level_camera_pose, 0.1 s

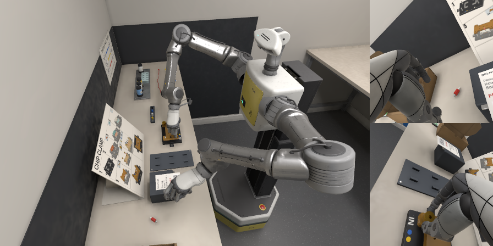R -70 836 822, 1 100 0, -18 0 -98, 8, tips 16 33 134, 18 66 135, 7 48 68, -11 46 60. L -51 749 396, -30 94 -16, 83 34 45, 34, tips 14 -16 125, 16 -86 127, 7 -47 80, -11 -43 71. Base. Camera 891, -2 67 74, 100 2 0
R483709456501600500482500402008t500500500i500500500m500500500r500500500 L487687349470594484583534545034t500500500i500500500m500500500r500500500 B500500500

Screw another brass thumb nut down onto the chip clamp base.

R482709456500600500475500403000t499516495i502485495m500500501r500499500 L487687349470594484583534544034t500501500
